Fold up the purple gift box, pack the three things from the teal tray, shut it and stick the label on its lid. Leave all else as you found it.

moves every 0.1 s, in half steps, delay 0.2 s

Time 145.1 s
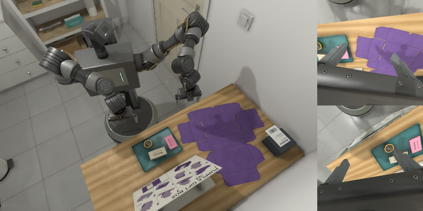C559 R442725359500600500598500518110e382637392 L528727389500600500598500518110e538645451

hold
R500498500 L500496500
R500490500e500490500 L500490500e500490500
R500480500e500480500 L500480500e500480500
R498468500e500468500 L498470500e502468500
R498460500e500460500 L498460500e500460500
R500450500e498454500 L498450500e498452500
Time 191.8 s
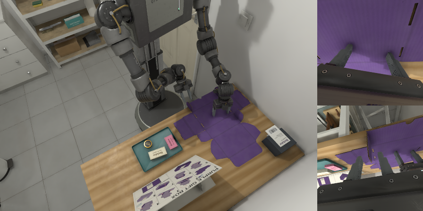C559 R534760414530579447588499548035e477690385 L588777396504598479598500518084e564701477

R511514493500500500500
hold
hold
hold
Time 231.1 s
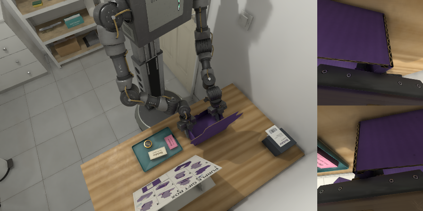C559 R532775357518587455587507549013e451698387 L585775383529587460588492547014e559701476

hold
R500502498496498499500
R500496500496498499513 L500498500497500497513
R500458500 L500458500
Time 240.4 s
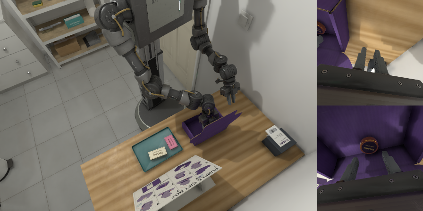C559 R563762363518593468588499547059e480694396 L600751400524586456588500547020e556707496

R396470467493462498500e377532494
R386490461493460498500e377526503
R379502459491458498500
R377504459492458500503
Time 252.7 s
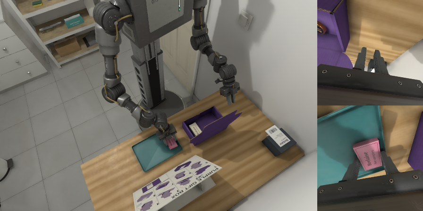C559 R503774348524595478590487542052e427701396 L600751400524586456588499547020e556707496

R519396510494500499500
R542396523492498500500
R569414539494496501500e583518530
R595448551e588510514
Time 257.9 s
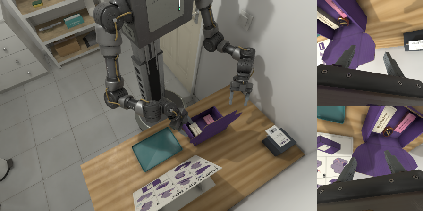C559 R527733349555581481542493590070e433696383 L601732386487573433597496478070e576700484

hold
L504498499502500501500
R499498504
hold
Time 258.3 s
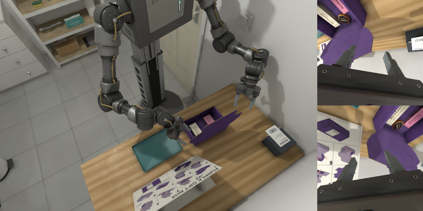C559 R524728338559579481535497594070e428691376 L604728379483579441597502475070e587691472

hold
L500502498
hold
R500500500 L498502500
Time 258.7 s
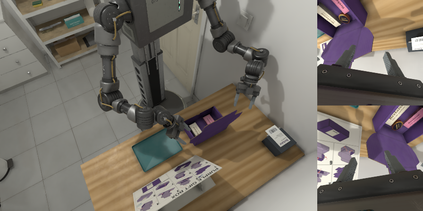C559 R524728338559579480535497594070e428691376 L604728379483578440597502475070e587691472

L498500500
hold
L500500498
R500502500
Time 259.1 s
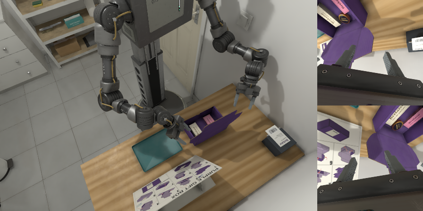C559 R524728338559579480535497594070e428691376 L604728379483578440597502475070e587691472

hold
R510514498 L496512493
R527536492498502499500 L490536476
R540554486 L484556461
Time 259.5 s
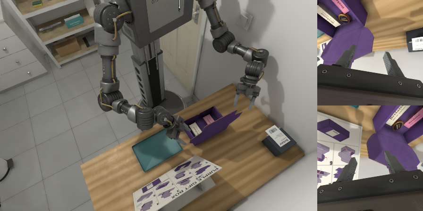C559 R524729338559579480535497593070e428691376 L604728379483578440597502475070e587691472

R544562485 L485560454
R533546490500500500479 L488546468500500498478
R514524505 L490524492
R496504519500500500460 L487506515500500498460
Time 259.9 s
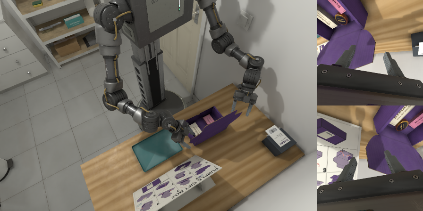C559 R531738335559578479536497593070e433693379 L601738372482578440597503475070e585691470

R487498532500500500472 L481498525498500500464
R490498537500500500469 L475498526500500500461
R497498538 L473498523
R504498536500500498484 L471500517500500500480
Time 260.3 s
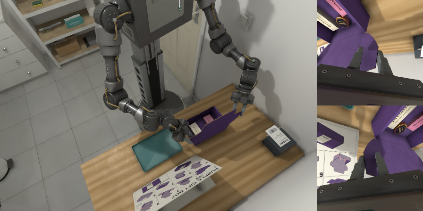C559 R531740339559578480536497593022e433695381 L599740374483578440597502474027e583693472

R505500530 L476500512
R501500522498510499500 L482502510498488499500
R504502524495526497500 L480502511495474497500
R506502527491538496500 L476504510491462496500
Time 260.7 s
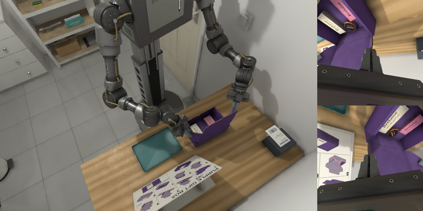C559 R531740345559578479536498593003e431697384 L594740377483578440597502474003e579696475

R508504527490542492500 L474506510486458495500
R508506527487540491500 L474508510485460495500
R508508525487538489500 L475508508483464496500
R506508523487536487500 L477510506481466496500
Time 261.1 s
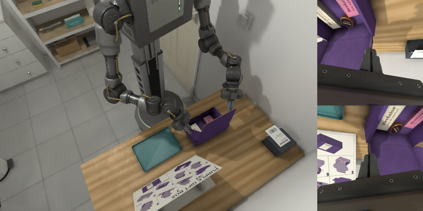C559 R532740350554575461557502582003e429701395 L590740380501574433600497499002e568702485

R508510523486538485500e545522559 L475512506479464497500
R510512524483542481500e565526581 L473514506474460496500
R511514528481544480500 L471516509470456497500
R509514529480544478500 L473518508467456498500
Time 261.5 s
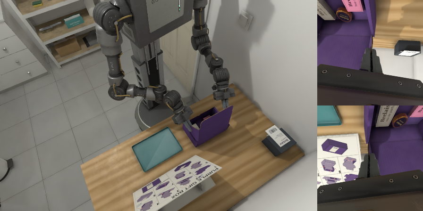C559 R533742354547566441576503565003e433704402 L586742381521566428597496524002e557706495

R506518525476534477500 L478520509464466494500
R499524521470518476500 L482526512462482488500
R494528518464504478500 L489530515461496483500
R492528516460500481500 L492532516460500481500
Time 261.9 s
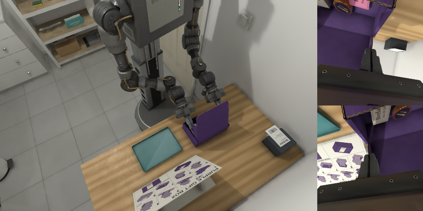C559 R534746359538549422590499543003e446707419 L581745383542549423588501548002e541707498

R493530514460500481500 L494534516460500479500
R495530512460502481512 L493536514460500481500
R496524509470500485500 L494528510470500485500
R499512506484500492500 L497516505
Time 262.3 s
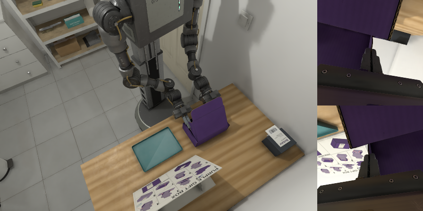C559 R533751361543523412590498543003e448708425 L580751385547522414588502548002e539708501

hold
L500500502500500500500
R493498512
R485496530
